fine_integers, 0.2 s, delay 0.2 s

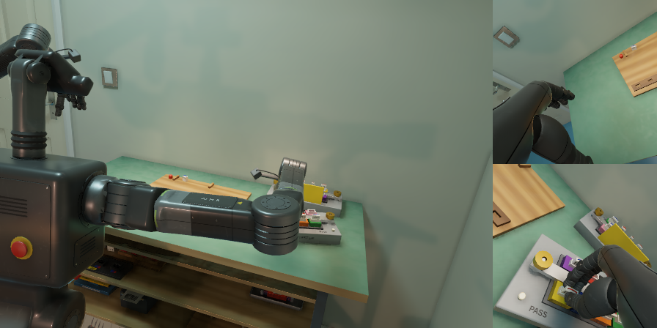R 428 -555 84, 3 1 -100, 100 9 3, 2, tips 14 38 124, 25 54 126, 6 56 125, -10 43 56, -22 42 51. L 386 123 361, 0 0 -100, -100 0 0, 96, tips 15 12 123, 21 -106 124, 4 -106 125, -13 -107 122, -28 -104 102. Base. Camera -558 -544 598, 93 10 -34, 14 -99 9
42838,-55496,8395,21089,23044,400,194,1443,3798,12405,2459,5406,12554,581,5578,12520,-984,4276,5588,-2178,4187,5093,38588,12294,36081,22204,-22224,-99,9600,1507,1200,12309,2108,-10566,12423,400,-10620,12530,-1253,-10688,12155,-2814,-10438,10222,0,0,0

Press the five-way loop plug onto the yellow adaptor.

42818,-55486,8456,21083,23037,395,674,1462,3475,12437,2471,5663,12577,608,5863,12562,-996,4301,5573,-2143,4187,5091,38573,12356,36093,22204,-22227,-92,9600,1507,1200,12308,2108,-10566,12423,400,-10620,12530,-1253,-10688,12155,-2814,-10438,10222,4,7,-2
